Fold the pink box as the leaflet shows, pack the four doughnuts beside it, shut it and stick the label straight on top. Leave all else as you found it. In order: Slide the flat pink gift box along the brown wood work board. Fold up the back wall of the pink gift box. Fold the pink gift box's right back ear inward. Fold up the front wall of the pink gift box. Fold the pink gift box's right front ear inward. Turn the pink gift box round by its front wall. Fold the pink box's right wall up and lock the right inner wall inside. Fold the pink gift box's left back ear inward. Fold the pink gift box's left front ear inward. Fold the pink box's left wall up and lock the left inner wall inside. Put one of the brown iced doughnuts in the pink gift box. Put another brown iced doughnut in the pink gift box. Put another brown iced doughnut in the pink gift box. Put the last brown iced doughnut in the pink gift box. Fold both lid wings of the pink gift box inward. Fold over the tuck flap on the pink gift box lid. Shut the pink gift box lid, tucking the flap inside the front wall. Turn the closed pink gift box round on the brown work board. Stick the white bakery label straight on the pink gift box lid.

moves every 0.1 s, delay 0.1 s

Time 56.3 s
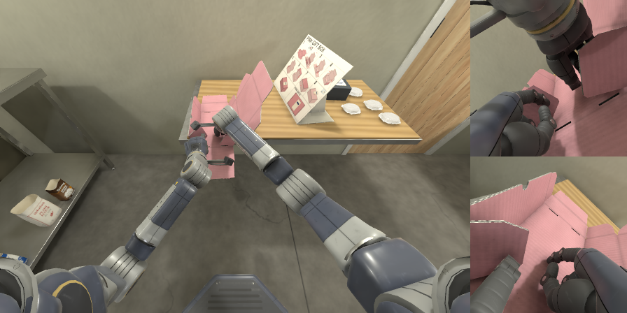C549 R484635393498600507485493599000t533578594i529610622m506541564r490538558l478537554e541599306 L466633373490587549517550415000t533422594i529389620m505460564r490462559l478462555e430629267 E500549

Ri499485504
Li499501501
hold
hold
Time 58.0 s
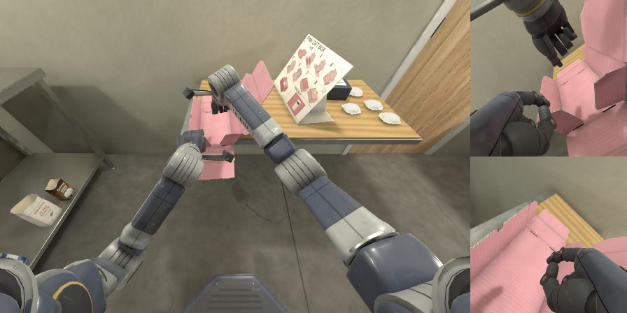C549 R485606392500600503485496599000t533578594i529609621m506541564r490538558l478537554e539586311 L469611355494591540513541410000t533422594i528390621m505460564r490462559l478462555e428626273 E500549

L500498499
hold
hold
hold
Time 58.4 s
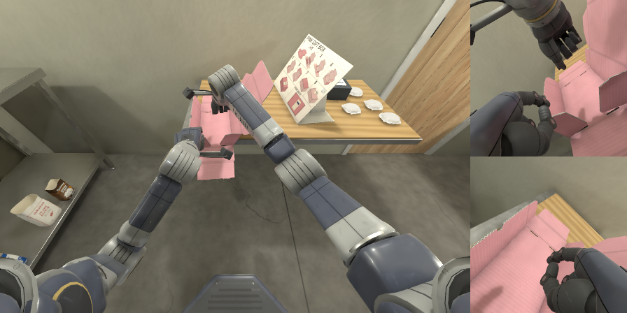C549 R485606392500600503485497599000t533578594i529609621m506541564r490538558l478537554e539586311 L468609355494591540513541410000t533422594i528390621m505460564r490462559l478462555e428625274 E500549

hold
L500500500
hold
L500500500
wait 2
R501498486500502500500e506506498 L498499495498507501500
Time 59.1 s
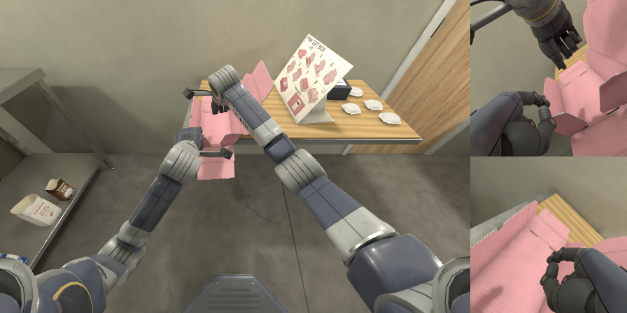C549 R485606392500600503485497599000t533578594i529609621m506541564r490538558l478537554e539586311 L468609355494591540513541410000t533422594i528390621m505460564r490462559l478462555e428625274 E500549

R502497471500503500500e511514496 L495498491497515501500
R504497459500504500500 L492496487497518501500
R504497451499504500500 L490496484496518502500
R505496448499504500500 L489497484496519502500
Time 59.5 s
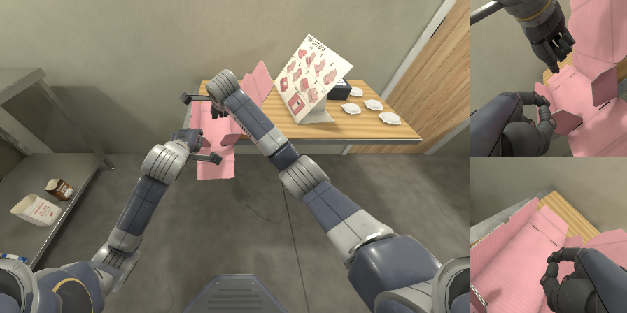C549 R485606382500600504489496599000t533578594i529609621m506541564r490538558l478537554e543592309 L466609352500593537496537407000t533422594i528390621m505460564r490462559l478462555e425626270 E500549

R505496448499504500500 L489497484496519501500
R505496447499504500500 L490496484496518501500
R506497448499504500500 L490496484496518502500
R512497449499504499500e505513491 L490497484496518502500
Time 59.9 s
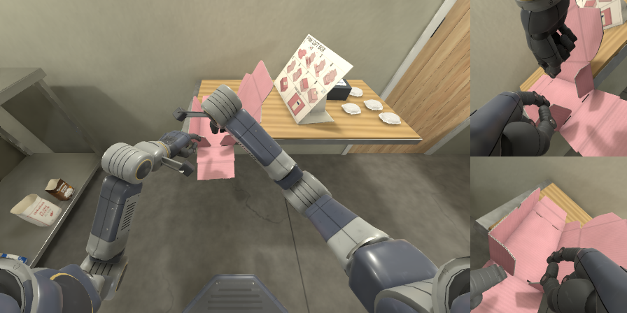C549 R487604359499600504494496600000t533578594i529609621m506541564r490538558l478537554e545601304 L462608345507595531470532410000t533422594i528390621m505460564r490462559l478462555e420626265 E500549

R518497452499504499500e512508495 L490497485496518502500
R525497462499503500500e538488510 L491497486496517501500
R532500470499503500500e560468519 L492497487496516501500
R542503478498504499500e562469511 L492497486496516502500
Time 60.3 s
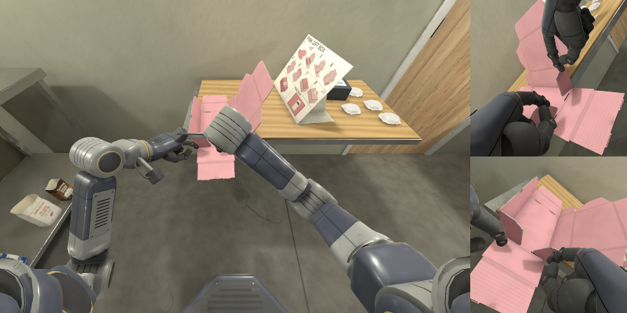C549 R494603340499600504500496600000t533578594i529609621m506541564r490538558l478537554e553603304 L457607339511597523446526420000t533422594i528390621m505460564r490462559l478462555e414624264 E500549

R548504484498504500500e555484496 L492497485496517502500
R551503489498504500500e554490488 L492497487496518501500
R552503492499504500500e557487482 L494497490496518501500
R552503494499504500500e559481476 L496498494497513501500
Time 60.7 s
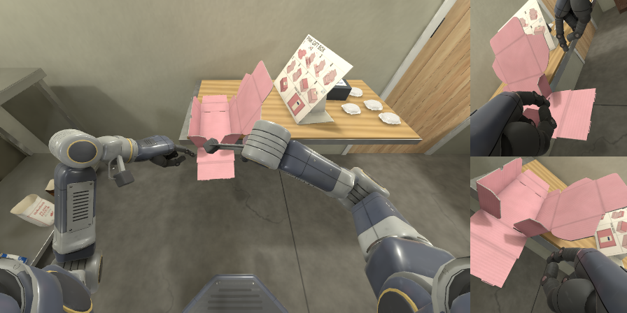C549 R513605333499600502506498600000t533578594i529610621m506541564r490538558l478537554e578595304 L453606333514598515427520435000t533422594i528390621m505460564r490462559l478462555e409620265 E500549

R552503494499504500500e559477470 L499499497498506501500
R552504494499504499500e557474463
R552504493499504499500e551483455
R552503493499504500500e539497449
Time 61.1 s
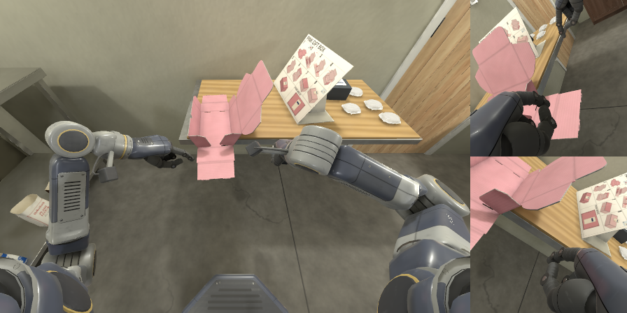C549 R536606330500600502512498599000t533578594i529610621m506541564r490538558l478537554e604585291 L452605331514598510419517444000t533422594i528390621m505460564r490462559l478462555e406618267 E500549

R551503494500504500500e530507446
R551503495500504500500e523509444
R551504494499504500500e518508444
R551504494500504500500e511508446
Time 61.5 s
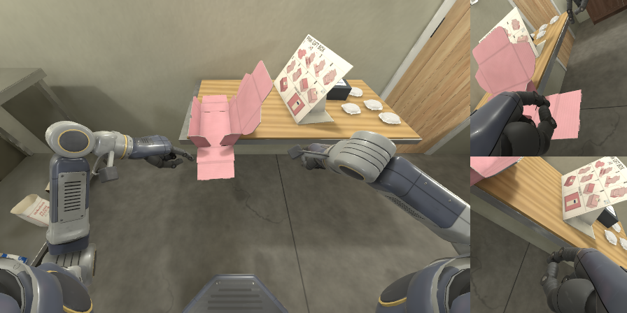C549 R558608328500600501517499599000t533578594i529610621m506541564r490538558l478537554e618586267 L452605331514599510419517443000t533422594i528390621m505460564r490462559l478462555e406618267 E500549

R551504494500504499500e504511450
R545502494500504499500e498513461
R534502495500504500500
R520501497500503500500 L499500499
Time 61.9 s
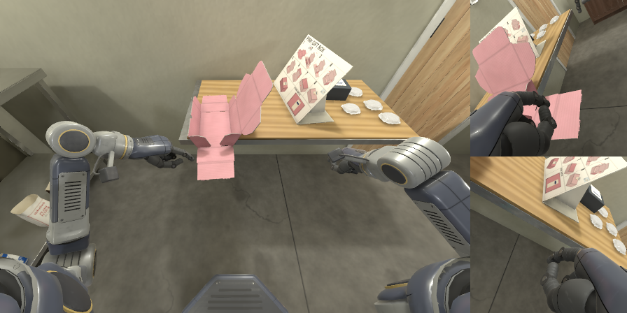C549 R579610326500600501523499597000t533578594i529610621m506541564r490538558l478537554e620591246 L452605331514599510419517443000t533422594i528390621m505460564r490462559l478462555e406618267 E500549

R508500499
hold
hold
hold
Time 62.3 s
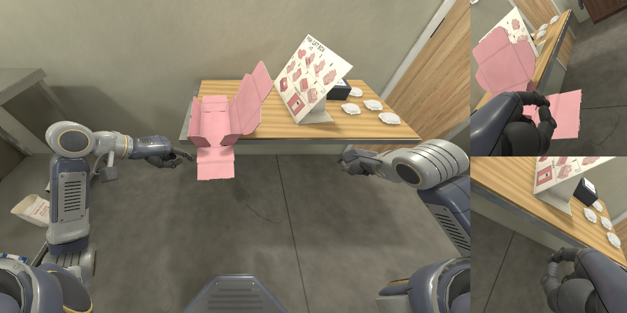C549 R585610325500600500525500597000t533578594i529610621m506541564r490538558l478537554e620593242 L452605331514599510419517443000t533422594i528390621m505460564r490462559l478462555e406618267 E500549

hold
hold
R498499500
hold
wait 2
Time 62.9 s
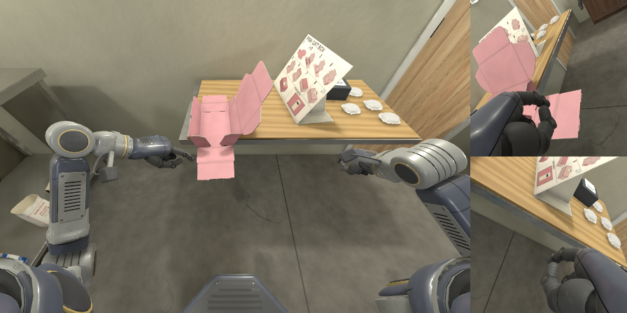C549 R584610325500600500525500597000t533578594i529610621m506541564r490538558l478537554e620592242 L452605331514599510419517443000t533422594i528390621m505460564r490462559l478462555e406618267 E500549

R500497499 L500496499
R500490499e501489501 L500490499e497489500
R500482499e501481501 L500482499e498481499
R500476499e500477502 L499477499e499477500
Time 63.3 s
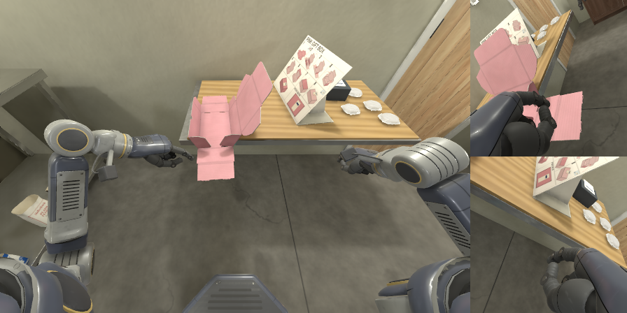C549 R584609325500600500525500597000t533578594i529610621m506541564r490538558l478537554e620593242 L452605331514599510419517443000t533422594i528390621m505460564r490462559l478462555e405618268 E500549

R499476498e500478502 L499476499e499478501
R499480499e500480501 L500479499e500480500
R500487499e499485499 L500487499e502485497
Le502494497
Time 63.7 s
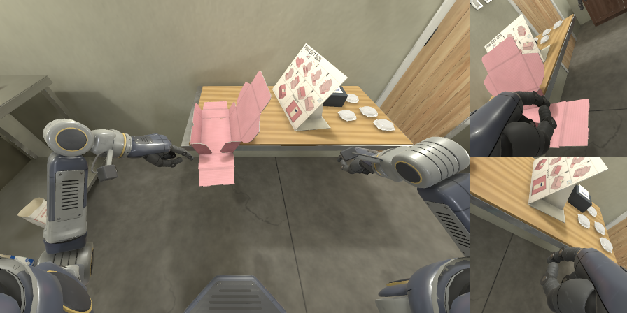C549 R584609325500600500525500597000t533578594i529610621m506541564r490538558l478537554e621592243 L452604331514599510419517443000t533422594i528390621m505460564r490462559l478462555e405617268 E500549

R500499499
hold
hold
hold
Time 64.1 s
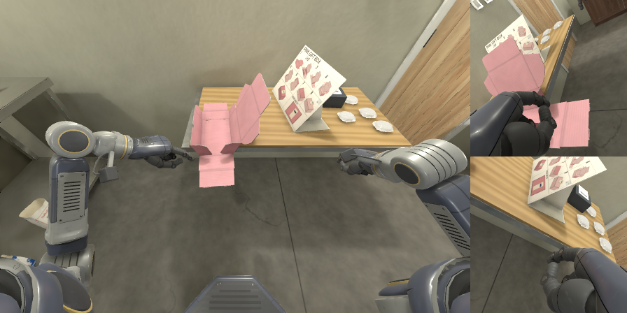C549 R584610325500600500525500597000t533578594i529610621m506541564r490538558l478537554e620592242 L452605331514599510419517443000t533422594i528390621m505460564r490462559l478462555e405617267 E500549

B502502499
B507507496
B517516491
B527526485
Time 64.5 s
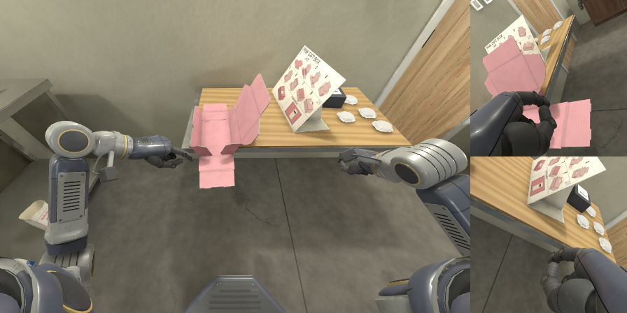C548 R584610326500600501525499597000t533578594i529610621m506541564r490538558l478537554e620592243 L452605331514599510419517443000t533422594i528390621m505460564r490462559l478462555e405617267 E500549

B535534481
B540540478
B543542477
B544543476
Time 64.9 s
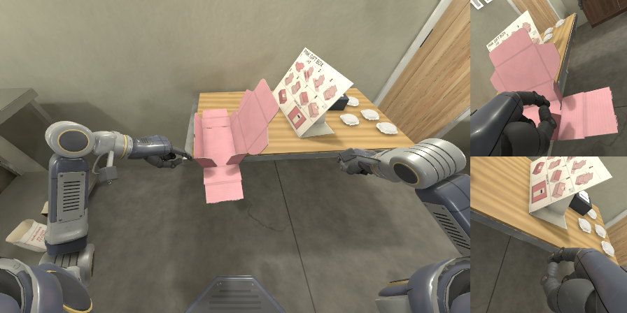C549 R584610326500600500525500597000t533578594i529610621m506541564r490538558l478537554e623592241 L452605331514599510419517443000t533422594i528390621m505460564r490462559l478462555e407617264 E500549

B542541477
B538537478
B532530482
B524523487
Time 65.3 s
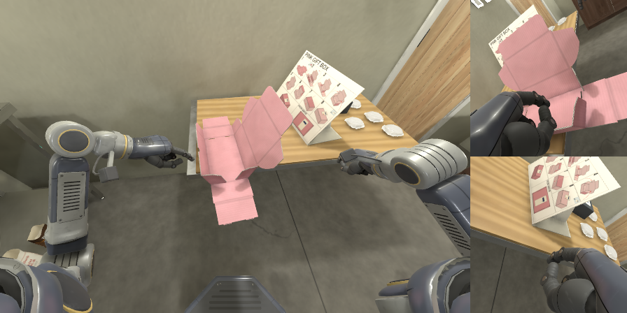C549 R584610325500600500525500597000t533578594i529610621m506541564r490538558l478537554e623592240 L452606331514599509419517443000t533422594i528390621m505460564r490462559l478462555e407617264 E500549

B514514492
hold
hold
hold
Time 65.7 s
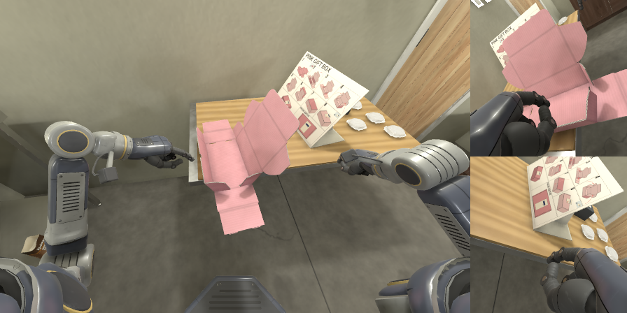C549 R585610325500600500525500597000t533578594i529610621m506541564r490538558l478537554e621592241 L452605330514598509419517443000t533422594i528390621m505460564r490462559l478462555e406617266 E500549

hold
hold
hold
hold
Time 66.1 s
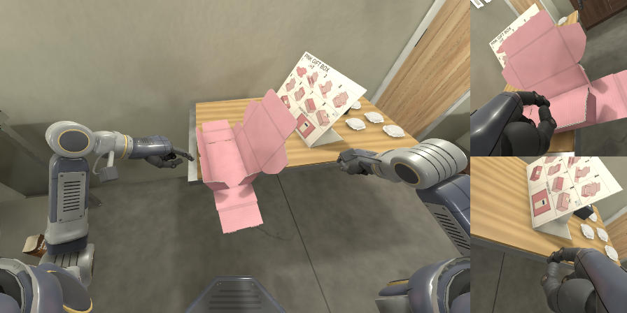C549 R584610325500600500525500597000t533578594i529610621m506541564r490538558l478537554e620592242 L452605331514599510419517443000t533422594i528390621m505460564r490462559l478462555e405617267 E500549

hold
hold
hold
Lt500501501
Lt499510511i499500501m500501507r500501502
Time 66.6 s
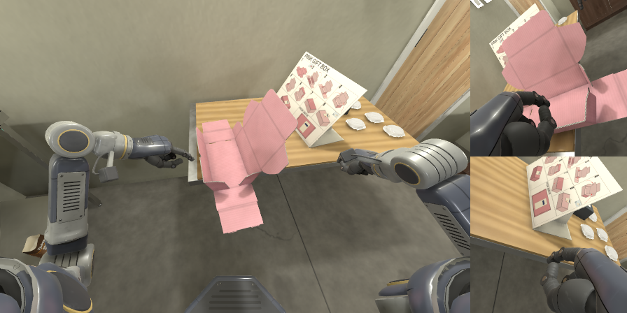C549 R584610325500600500525500597000t533578594i529610621m506541564r490538558l478537554e620592242 L452605331514599510419517443000t533422594i528390621m505460564r490462559l478462555e405617267 E500549

Lt496529524i496502502m500496531r500505515l501504508
Lt490564530i494503502m499473553r498485550l501500533
Lt486570519i494505502m498441550r497449560l497471551
Lt487558504i497502501r498434542l492439540
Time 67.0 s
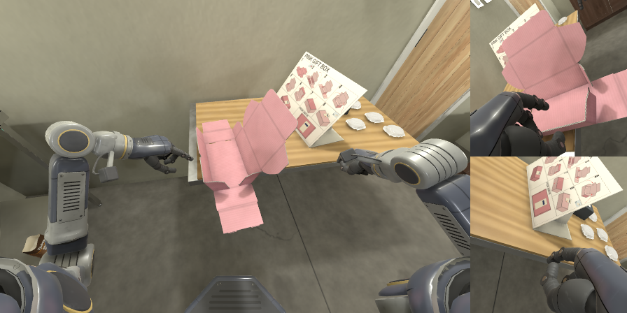C549 R584610325500600500525500597000t533578594i529610621m506541564r490538558l478537554e620592242 L452605331514599510419517443031t527466625i523392623m505447609r490461596l480467578e405617267 E500549

Lt491532496m500468507l494436513
Lt496515497m500484500l498465497
Lt498507498m500489499r500488498l500486494
Ll500494497
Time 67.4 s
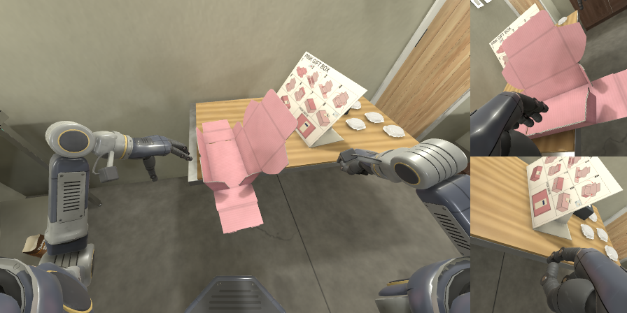C549 R584610325500600500525500597000t533578594i529610621m506541564r490538558l478537554e620592242 L452605331514599510419517443096t515511623i521394624m504399626r488401623l472401605e405617267 E500549

Rt500498503i499500500m500499501 Lt500501500m500497500
Rt498482519i497499502m500498514r500498505l500500502
Rt493456530i494497502m499513543r500499529l501496516
Rt489432527i493496503m498547557r498530559l499509543
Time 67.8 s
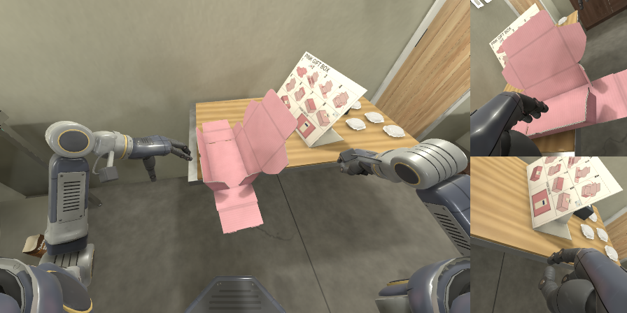C549 R584610325500600500525500597000t532568606i527610622m506538573r490536562l478537556e620592242 L452605331514599510419517443096t515512623i521394624m504394625r488394622l472396602e405617267 E500549

Rt487431511m499558542r497559556l494544551
Rt488453499i498498501m499545517r498567530l493565531
Rt492476495m500520502l495556503
Ri500500501m500513499r500518498
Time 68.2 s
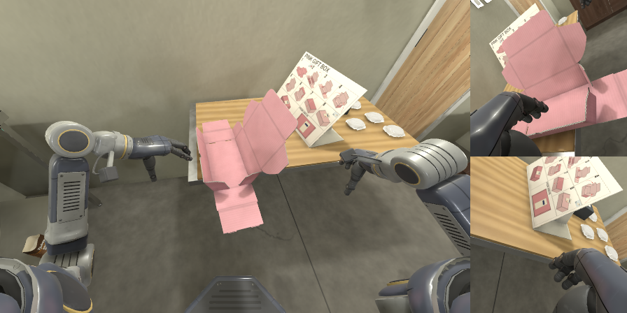C549 R584610325500600500525500597092t517494625i521606624m504595626r487596624l473587609e620592242 L452605331514599510419517443096t515512623i521394624m504394625r488394622l472396602e405617267 E500549

Rt499496499m500510500r500506498l500510495
hold
Rm500502500
L500500500t500492501i500503501m500503500r500503500l500502501
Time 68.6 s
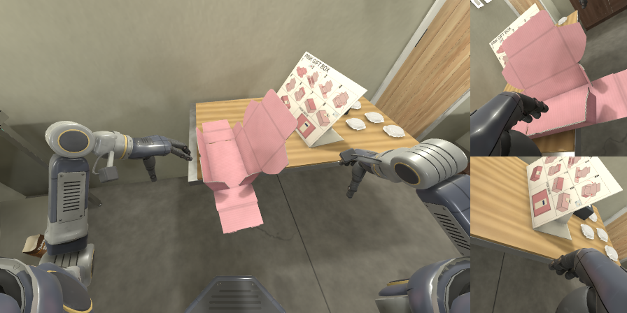C549 R584610325500600500525500597096t515488623i521604625m504607626r488606621l472604603e620592242 L452605331514599510419517443096t515512623i521394624m504394625r488394622l472396602e405617267 E500549

L503505507501505499500t500484501i500512501m500512500r500511500l501509504
L508510516501510497500t500485501m500512500r500512500
L512515525501512497500t500488500i500512500m500512500r500511500
L515519531502512497500t500487500i500512500m500512500r500511500l500507503
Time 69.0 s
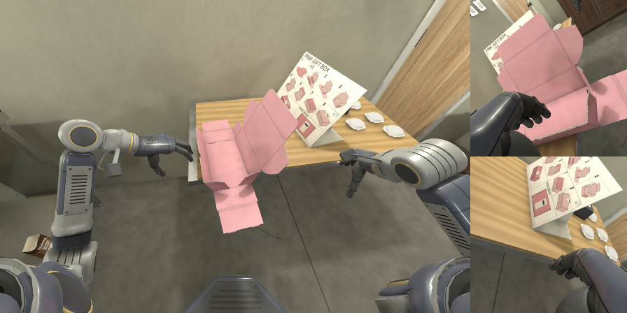C549 R584610325500600501525500597096t515488623i521604625m504606625r488607621l472604602e620592242 L454608336518598509415520452076t515497624i521406625m504405625r488405622l473404606e406617269 E500549

L517521534502512497500t500488500i500513500m500512500r500512500l500514503
L516520533502512497500t500493500i500512500m500512500r500511500
L513516527503512496500t500496500i500505500m500505500r500505500
L509511520503511496500i500504500m500505500r500505500l500504500
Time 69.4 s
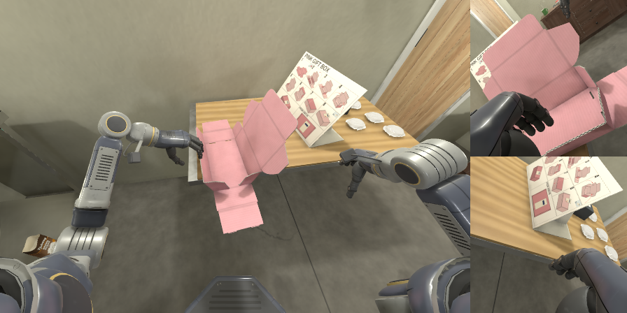C549 R584610325500600500525500597096t515488623i521604625m504606625r488607621l472604602e620592242 L462617350523597507408524469049t515485624i521421625m504420625r488419622l473418609e409614277 E500549

L505506510502507498500t500492499i500504499m500502499
Lt500499500i500501500m500502500
Lt500501500
hold
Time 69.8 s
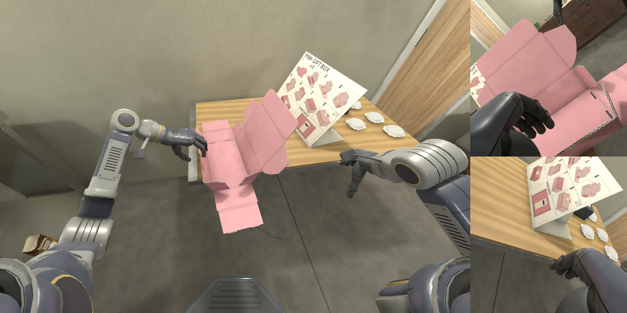C549 R584610325500600500525500597096t515488623i521604625m504606625r488607621l472604602e620592242 L464620354527596507407527477043t515481624i521424625m504423625r488422622l473420609e411612282 E500549

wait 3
L499500499
hold
hold
L499499499
hold
L502507499t500496500i500505500m500505500r499505500l500505500
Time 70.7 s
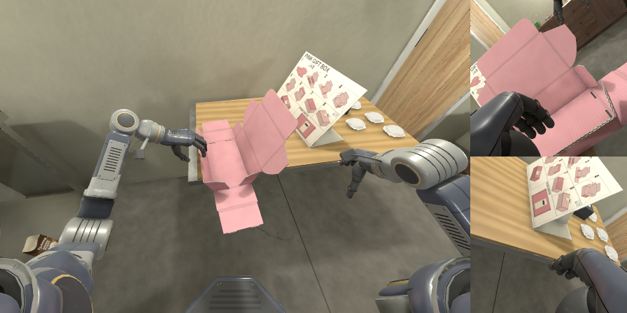C549 R584610325500600500525500597096t515488623i521604625m504606625r488607621l472604602e620592242 L463620354527596507407527477045t515483624i521423625m504423625r488422622l473420609e411612282 E500549

L508523501
L513536503500501499500t500496500i500505500m500505500r500505500l500505500e509510493
L515541503t500496500i500504500m500504500r500504500l500504500e510511493
L512533502500500499500t500501500i500501500m500501500e509509494
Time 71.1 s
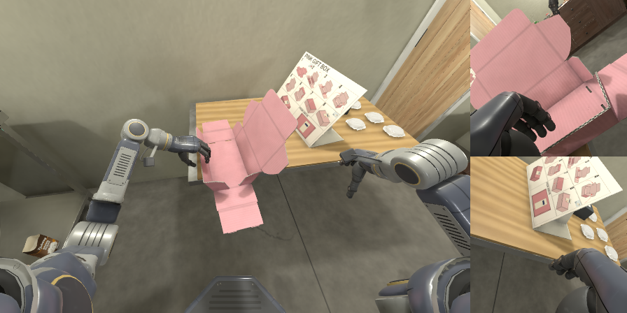C549 R584610325500600500525500597096t515488623i521604625m504606625r488607621l472604602e620592242 L467631356527596507407528478036t515479624i521428625m504428625r487428622l472426609e413615280 E500549

L506516500t500496499i500503499m500502499
L501503499t500498500i500501500m500501500
Lt500496500i500502500
Lt500500501m500502500r500503500l500503500
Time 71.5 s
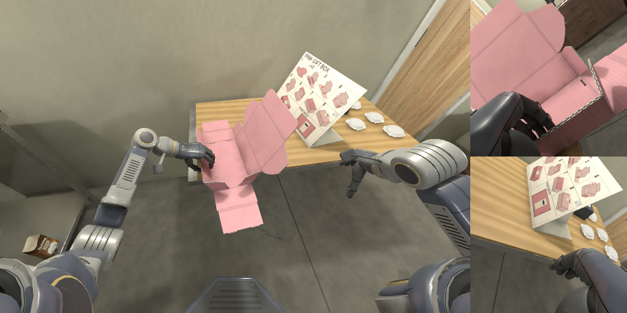C549 R584610325500600500525500597096t515488623i521604625m504606625r488607621l472604602e620592242 L470638356528596506407529478030t515476624i521431625m504430625r487430622l472428609e415618278 E500549

Lt500496500i500504500m500505500r500506500l500505500
Lt500496500i500504500m500505500l500505500
Lt500495500i500504500m500505500r500506500l500505500
Lt500496500i500504500m500505500r500506500l500505500
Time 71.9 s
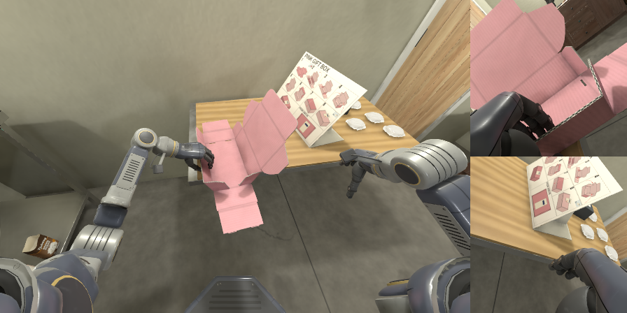C549 R584610325500600500525500597096t515488623i521604625m504606625r488607621l472604602e620592242 L470638356528596507407529477022t515472624i521435625m504435625r487436622l472433609e415618278 E500549

Lt500496500i500504500m500505500r500506500l500505500
Lt500496500i500504500m500505500r500506500l500505500
Lt500496500i500505500m500505500r500506500l500505500
Lt499496500i500505500m500505500r500506500l500505500
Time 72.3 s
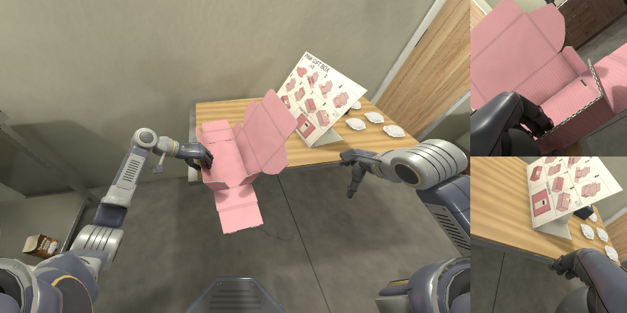C549 R584610325500600500525500597096t515488623i521604625m504606625r488607621l472604602e620592242 L470638356528596507407529478012t516467624i521440625m504441625r487443622l472440609e415618278 E500549

Lt499496500i500505500m500505500r500505500l500505500
Lt500495500i500505500m500505500r500501499l501505500
Lt500495500i500505500m500504500
Lt500498499i500502499m500501499r501502499l500504500
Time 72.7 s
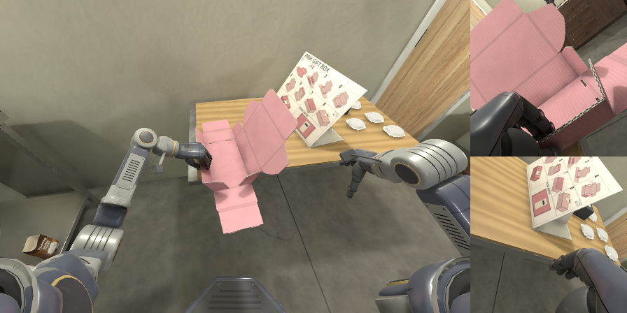C549 R584610325500600500525500597096t515488623i521604625m504606625r488607621l472604602e620592242 L470638356528596507407529478002t515463625i521446626m504447626r487447622l472446609e415618278 E500549

Lt501492497i499503498m500502498r501501500l500503500
Lt502486494i499506497m500504497
Lt502483493i499507497m500505497r500502499
Lt502484494
Lm501505498
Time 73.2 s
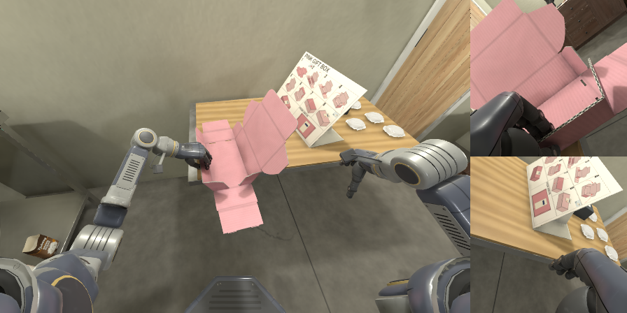C549 R584610325500600500525500597096t515488623i521604625m504606625r488607621l472604602e620592242 L470638356528596507407529478000t515461624i520447625m504447625r487448621l472449609e415618278 E500549

Ll500501500
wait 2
L502499496500496500500
L505499493500492500500
L509499491500487500500
L513499489500484500500
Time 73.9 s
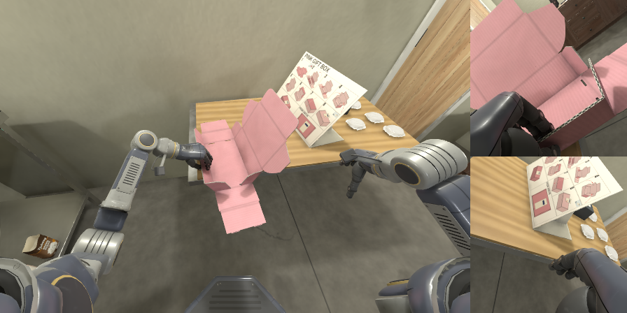C549 R584610325500600500525500597096t515488623i521604625m504606625r488607621l472604602e620592242 L471638355528596508408529473000t515461624i520448624m504447625r487448621l472449610e416620276 E500549

L515500488500483500500
L516500489500483500500
L516499491500482500500
L516499492500482500500t501485495i500506498r501503499l501501499
